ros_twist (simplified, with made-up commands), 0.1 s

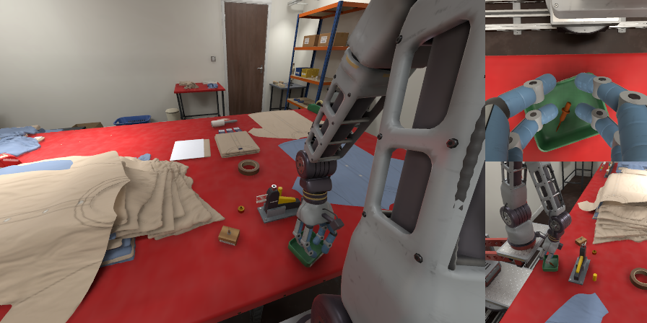R 519 -112 53, -35 0 -94, -1 100 0, 19, tips 19 -17 146, 18 17 147, -18 18 147, -18 -17 146. Base. Camera 321 165 527, 80 -23 -55, -28 -96 0

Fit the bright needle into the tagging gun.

twist: {linear: {x: 0.063, y: 0.106, z: 0.133}, angular: {x: 0.00, y: -0.32, z: 0.01}}
gripper: {position: 0.019}
thumb: {thumb_x: 0.000, thumb_y: 0.000, thumb_z: 0.000}
index: {index_x: 0.000, index_y: 0.000, index_z: 0.000}
middle: {middle_x: 0.000, middle_y: 0.000, middle_z: 0.000}
ring: {ring_x: 0.000, ring_y: 0.000, ring_z: 0.000}
cmd_vel: {linear: {x: 0.000, y: 0.000}, angular: {z: 0.00}}
